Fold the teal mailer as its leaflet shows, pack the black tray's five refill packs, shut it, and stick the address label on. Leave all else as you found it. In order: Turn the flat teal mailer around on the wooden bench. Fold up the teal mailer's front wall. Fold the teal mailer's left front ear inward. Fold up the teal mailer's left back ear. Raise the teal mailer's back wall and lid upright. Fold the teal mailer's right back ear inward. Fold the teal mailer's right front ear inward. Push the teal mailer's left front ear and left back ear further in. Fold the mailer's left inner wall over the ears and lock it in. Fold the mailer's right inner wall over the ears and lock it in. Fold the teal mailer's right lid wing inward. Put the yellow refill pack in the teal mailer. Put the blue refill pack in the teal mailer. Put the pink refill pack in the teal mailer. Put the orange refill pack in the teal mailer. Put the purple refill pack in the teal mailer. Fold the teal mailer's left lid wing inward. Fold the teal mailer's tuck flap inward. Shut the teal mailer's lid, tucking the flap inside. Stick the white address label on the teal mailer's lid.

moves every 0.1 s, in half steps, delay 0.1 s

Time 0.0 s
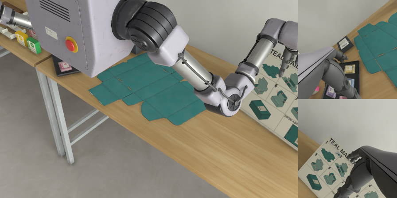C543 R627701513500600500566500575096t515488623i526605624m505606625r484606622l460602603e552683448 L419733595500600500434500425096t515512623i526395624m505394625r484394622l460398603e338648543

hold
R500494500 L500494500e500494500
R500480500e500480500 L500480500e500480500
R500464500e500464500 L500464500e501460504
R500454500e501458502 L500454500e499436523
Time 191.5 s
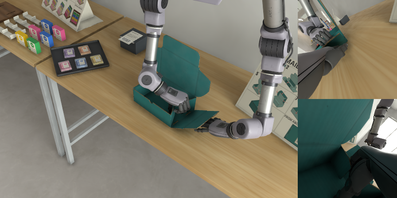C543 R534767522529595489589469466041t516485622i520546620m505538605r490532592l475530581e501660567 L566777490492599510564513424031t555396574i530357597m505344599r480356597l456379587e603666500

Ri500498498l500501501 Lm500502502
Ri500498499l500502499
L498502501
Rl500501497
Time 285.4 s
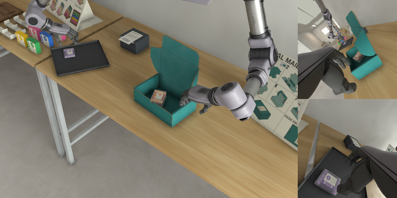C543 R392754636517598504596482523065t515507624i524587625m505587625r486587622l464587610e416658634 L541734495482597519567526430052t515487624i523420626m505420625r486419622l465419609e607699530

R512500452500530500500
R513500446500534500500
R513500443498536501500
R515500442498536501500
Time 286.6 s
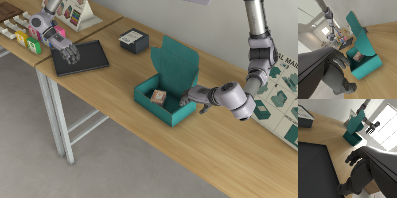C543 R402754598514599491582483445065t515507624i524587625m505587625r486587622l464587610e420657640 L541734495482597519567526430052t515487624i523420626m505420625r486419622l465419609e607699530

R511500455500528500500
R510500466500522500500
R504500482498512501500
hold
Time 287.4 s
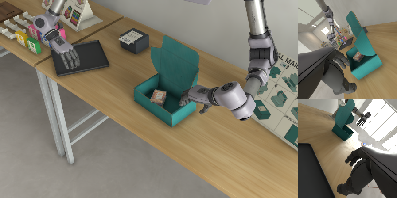C543 R402754596514599490579483441065t515507624i524587625m505587625r486587622l464587610e421656641 L541734495482597519567526430052t515487624i523420626m505420625r486419622l465419609e607699530

R484500556500464500500
R485500558500462500500
R485500561500462500500
R484500559502462499500
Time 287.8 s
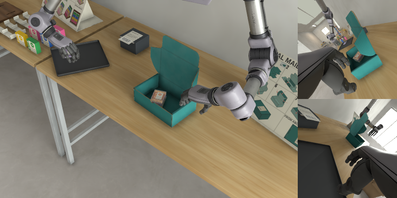C543 R399754609516599494592483466065t515507624i524587625m505587625r486587622l464587610e419658638 L541734495482597519567526430052t515487624i523420626m505420625r486419622l465419609e607699530

R485500558502462499500
R485500558500462500500
R485500558500462500500
R485500558502462499500
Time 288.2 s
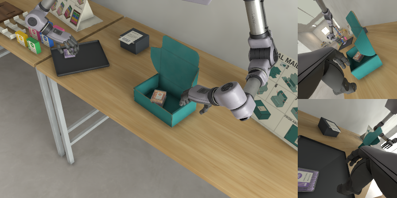C543 R396754621517598498598483493065t515507624i524587625m505587625r486587622l464587610e418659635 L541734495482597519567526430052t515487624i523420626m505420625r486419622l465419609e607699530

R485500558502462499500
R485500558501464502500
R486500555501464502500
R487500547500470500500
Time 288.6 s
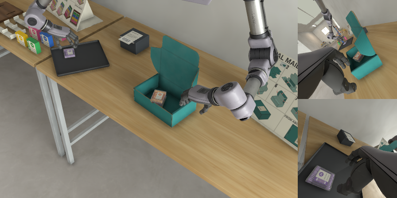C543 R392754634517598503596483521065t515507624i524587625m505587625r486587622l464587610e416658634 L541734495482597519567526430052t515487624i523420626m505420625r486419622l465419609e607699530

R490500534500478500500
R494500519502488499500
hold
hold
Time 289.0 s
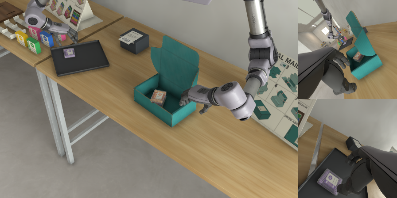C543 R391754639517598505593482531065t515507624i524587625m505587625r486587622l464587610e416658634 L541734495482597519567526430052t515487624i523420626m505420625r486419622l465419609e607699530

R501500502501500502500
R501500502
hold
hold
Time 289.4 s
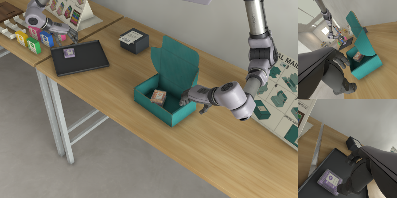C543 R391754639517598505594482531065t515507624i524587625m505587625r486587622l464587610e416658634 L541734495482597519567526430052t515487624i523420626m505420625r486419622l465419609e607699530

hold
R500518507498502507500
R499536513496506515500
R502544516496506518500
R500548517494506519500
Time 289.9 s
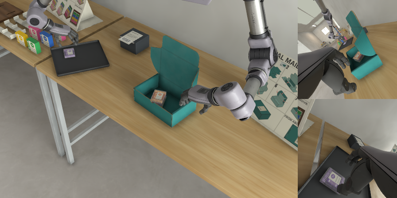C543 R391760641508600503596491528065t515507624i524587625m505587625r486587622l464587610e418660635 L541734495482597519567526430052t515487624i523420626m505420625r486419622l465419609e607699530

R501548512496504515500
R502542503497502510500
R499534498
R500526500
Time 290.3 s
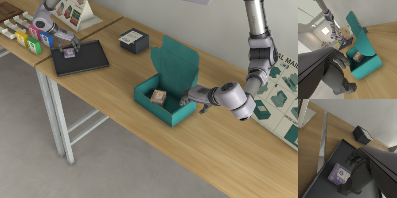C543 R391768643501600500597499526065t515507624i524587625m505587625r486587622l464587610e421666633 L541734495482597519567526430052t515487624i523420626m505420625r486419622l465419609e607699530

R499514498
R500504500
hold
hold
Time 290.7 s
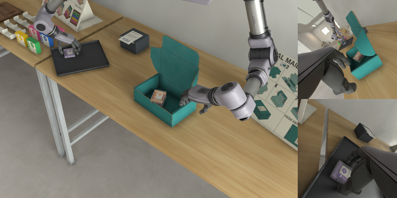C543 R390771643500600500597500526064t515507624i524586625m505587625r486587622l464587610e421668631 L541734495482597519567526430052t515487624i523420626m505420625r486419622l465419609e607699530

Rt500502500i500498500m500498500r500499500
Rt500505500i499494500m500495500r500495500l501497500
Rt500509500i499491500m500491500r501492500l501494500
Rt500511500i499490500m500490500r501490500l502492499
Rt500504500i500499500m500500501r501494500
Rt501507500i500498500m500501500
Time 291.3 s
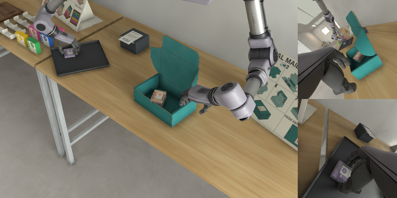C543 R390771643500600500596500526053t515511625i523579625m505579625r486578622l466578609e421668631 L541734495482597519567526430052t515487624i523420626m505420625r486419622l465419609e607699530

Rt501511499i500498500
Ri500497500
Rt500511499i500494500m500497500r500498499l501497500
Ri499493499m500496499
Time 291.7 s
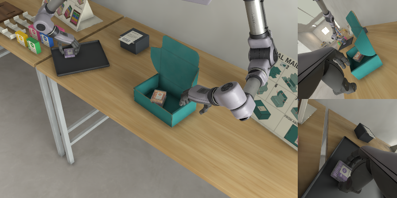C543 R390771643500600500596500526051t516514624i523580626m505580625r486578622l466577609e421668631 L541734495482597519567526430052t515487624i523420626m505420625r486419622l465419609e607699530

Rt500510499i499492499m500496499
Rl500499500
Rt500510499l500499500
hold
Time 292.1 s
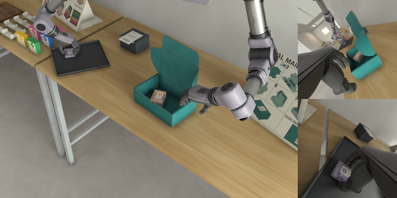C543 R390771643500600500597500526048t515515624i523578625m505578625r486577621l466574609e421668631 L541734495482597519567526430052t515487624i523420626m505420625r486419622l465419609e607699530

hold
R502472499500500497500
R507442492501500492500
R523426478504500482500
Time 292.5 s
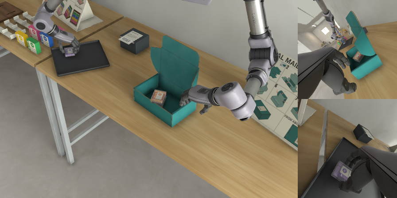C543 R391765642503600501596497526047t514515624i523577625m505578625r486577621l466574609e420662636 L541734495482597519567526430052t515487624i523420626m505420625r486419622l465419609e607699530

R544430458505500476500
R561438445507502475500
R571448441505504476500
R577462439503506483500
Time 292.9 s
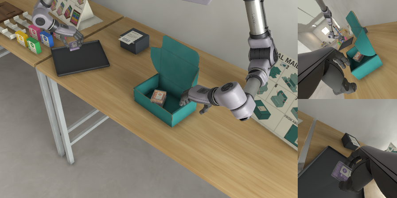C543 R406750630520598505595479524047t514516624i523577625m505578625r486577621l466574609e417650640 L541734495482597519567526430052t515487624i523420626m505420625r486419622l465419609e607699530

R582476435502510489500
R586484435501512492500
R588490433498512494500
R587494436498512497500t502510499m500497500l500499500
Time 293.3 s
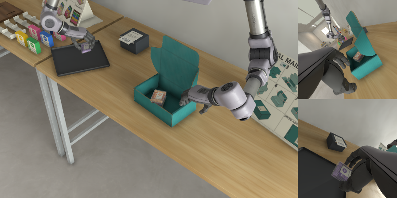C543 R422748618524597504595475518047t514516624i523577625m505578625r486577621l466574609e416644642 L541734495482597519567526430052t515487624i523420626m505420625r486419622l465419609e607699530

R587494436500514497500
R587494436499514496500
R584494436498512497500
R584494436499512498500
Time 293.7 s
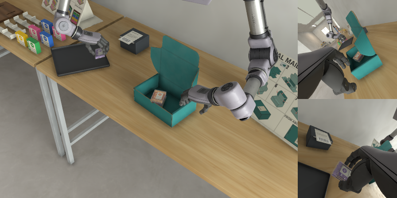C543 R443746602526597502596474508046t515516624i523577625m505577625r487577621l467573609e420648645 L541734495482597519567526430052t515487624i523420626m505420625r486419622l465419609e607699530

R588494433500514497500
R584494436499514496500
R586494435498512497500
R586494435499512498500
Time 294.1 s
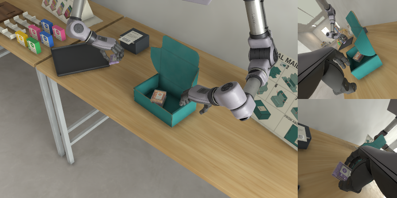C543 R463745588527596499596473498046t515516624i523577625m505577625r487577621l467573609e432660648 L541734495482597519567526430052t515487624i523420626m505420625r486419622l465419609e607699530

R584494436500512497500
R584494436500512497500t500509499i500494499
R583496434499512498500
R582498433500514500500
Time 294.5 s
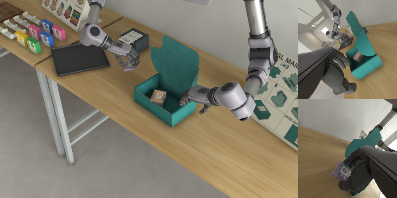C543 R479744576528596497596472491046t515516624i523577625m505577625r487577621l467573609e451675647 L541734495482597519567526430052t515487624i523420626m505420625r486419622l465419609e607699530

R580502429501514502500
R574504426501512504500
R576506422499512506500
R573512424500512507500
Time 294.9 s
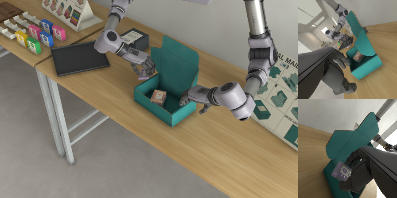C543 R496745559524597495595475481046t515516624i523577625m505577625r487577621l467573609e476689637 L541734495482597519567526430052t515487624i523420626m505420625r486419622l465419609e607699530

R567520429503512510500
R550536443506510518500
R536550464507506522500
R518552484505502521500
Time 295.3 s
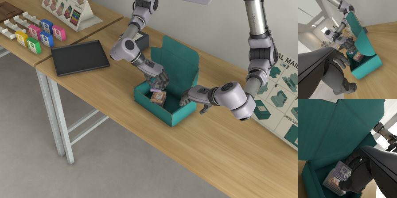C543 R507753547512599497596488474046t515516624i523577625m505577625r487577621l467573609e498693625 L541734495482597519567526430052t515487624i523420626m505420625r486419622l465419609e607699530

R506546495504502519500
R500540500503500515500
R501532502502500509500
R500516500501500504500
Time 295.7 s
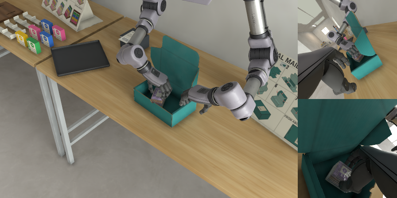C543 R508762547501600500596499473046t515516624i523577625m505577625r487577621l467573609e504693622 L541734495482597519567526430052t515487624i523420626m505420625r486419622l465419609e607699530

hold
R498502501
hold
Rt500507499i500496500m500498500
Rt500502500i500499500m500499500
Rt500499500i500501500m500501500r500501500
Rl500501500
Ri500501500m500501500r500501500l500502500
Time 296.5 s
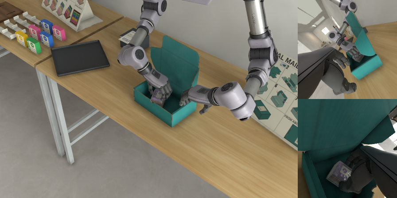C543 R508763547500600500596500473050t514514624i523579625m505579625r486578621l466574609e504693622 L541734495482597519567526430052t515487624i523420626m505420625r486419622l465419609e607699530

Rt500499500i500501500m500501500r500502500
Rt500497500i500503500m500503500r500504500l499504500
Rt500493500i501507500m500507500r499507500l498508500
Rt501493500i501507500m500507500r499507500l498509500
Rt501496500i500504500l498509500
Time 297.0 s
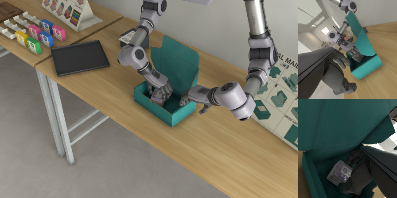C543 R508763547500600500596500473064t515507624i524586625m505586625r486586621l464583609e504693622 L541734495482597519567526430052t515487624i523420626m505420625r486419622l465419609e607699530

Rl499505500
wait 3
R500496500
R500472500498500494500
R497446502497500485500
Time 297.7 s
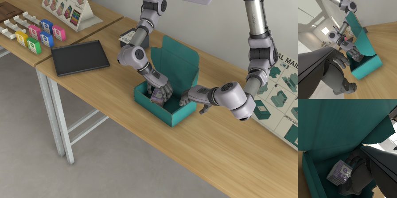C543 R508760547502600499596498473065t515507624i524586625m505587625r486587621l464587609e503693623 L541734495482597519567526430052t515487624i523420626m505420625r486419622l465419609e607699530

R488436511494498475500
R477440522492496472500
R454456546494494475500
R436472569497490482500
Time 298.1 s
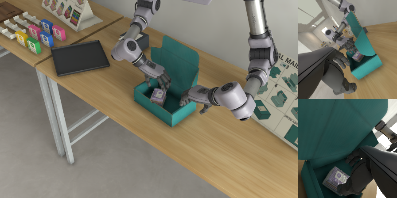C543 R505748550518598495595481476065t515507624i524586625m505587625r486587621l464587609e488692631 L541734495482597519567526430052t515487624i523420626m505420625r486419622l465419609e607699530

R428482578498488487500
R431488575498488491500
R440492567500488493500
R455494550499492496500
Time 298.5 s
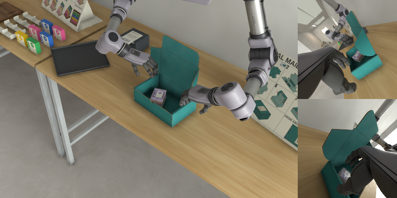C543 R490744566527596495595472484065t515507624i524586625m505587625r486587621l464587609e464683643 L541734495482597519567526430052t515487624i523420626m505420625r486419622l465419609e607699530

R476496525499496498500
R493498510
hold
hold
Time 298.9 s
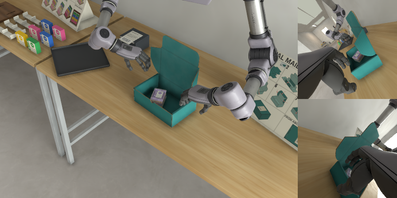C543 R486743571529596495595471487065t515507624i524586625m505587625r486587621l464587609e458680645 L541734495482597519567526430052t515487624i523420626m505420625r486419622l465419609e607699530

R484508505500510500500
R467516509501520502500
R455520516501528502500
R452522515501532502500
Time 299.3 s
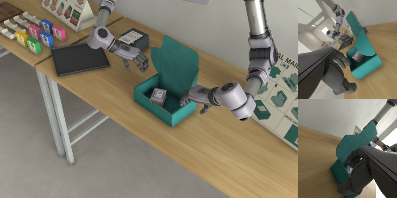C543 R480746572528596492592471475065t515507624i524586625m505587625r486587621l464587609e453675649 L541734495482597519567526430052t515487624i523420626m505420625r486419622l465419609e607699530

R447524516501534502500
R447522516500534503500
R449522518500534503500
R450524517502534503500
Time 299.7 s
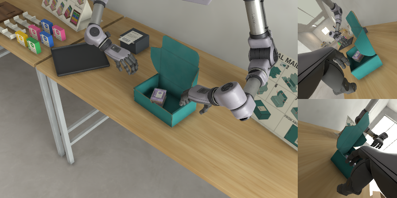C543 R469751575525596487585472455065t515507624i524586625m505587625r486587621l464587609e448666653 L541734495482597519567526430052t515487624i523420626m505420625r486419622l465419609e607699530

R450524517502534503500
R453522514500532503500
R459518512500526503500
R470514510501520502500
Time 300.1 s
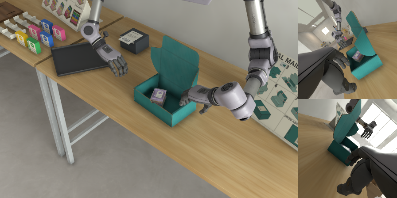C543 R458756579520596482570474434065t515507624i524586625m505587625r486587621l464587609e447663655 L541734495482597519567526430052t515487624i523420626m505420625r486419622l465419609e607699530

R484508505501512502500
hold
hold
R500500500
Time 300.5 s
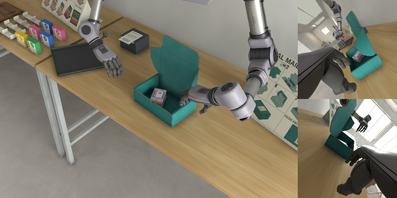C543 R455757579518597482567474430065t515507624i524586625m505587625r486587621l464587609e447662656 L541734495482597519567526430052t515487624i523420626m505420625r486419622l465419609e607699530

hold
R500498500
R500494500e500494500 Le498494501
R500488500e502488499 Le497488502
R500482500e503482500 L500502500e495484504
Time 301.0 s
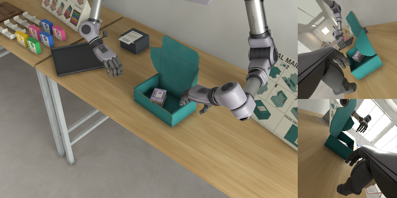C543 R455755579518597482567475430065t515507624i524586625m505587625r486587621l464587609e447661656 L541734495482597519567526430052t515487624i523420626m505420625r486419622l465419609e607698530

R500478500e500478500 Le495480504
R500474500e500474500 Le494476505
R500470500e502472499 Le494472505
R500468500e503468500 Le492470506
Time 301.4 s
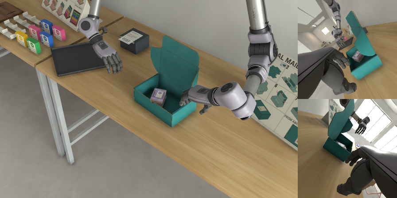C543 R455750579518597482567475430065t515507624i524586625m505587625r486587621l464587609e447655656 L541734495482597519567526430052t515487624i523420626m505420625r486419622l465419609e605693531

R500464500e503464500 Le491466504
R500460500e502460499 Le491464504
R500460500e500460500 Le490462503
R500458500e500458500 Le488462501
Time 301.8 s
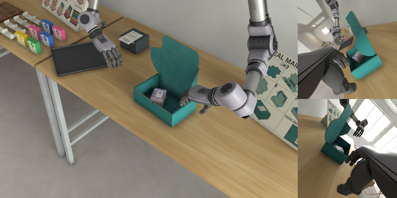C543 R455741579518597482567475430065t515507624i524586625m505587625r486587621l464587609e447647656 L541734495482597519567526430052t515487624i523420626m505420625r486419622l465419609e603685532

R500456500e500456500 Le488462501
R500458500e500458500 Le487462499
R500458500e500458500 Le489462498
R500456500e500458500 Le488460497
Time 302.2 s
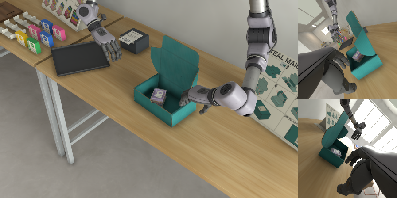C543 R455731579518597482567475430065t515507624i524586625m505587625r486587621l464587609e447637656 L541734495482597519567526430052t515487624i523420626m505420625r486419622l465419609e601676531

R500460500e503460500 Le488462497
R500462500e504462499 Le486462495
R500466500e503466500 Le488466494
R500468500e502470499 Le491470494
